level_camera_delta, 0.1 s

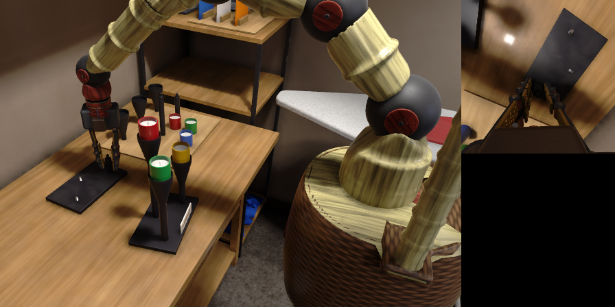R -320 670 891, 0 100 -1, -99 0 -14, 28. Base. Camera 728, 3 57 82, 100 -5 0

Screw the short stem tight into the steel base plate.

R500500500500451501480 B500500500
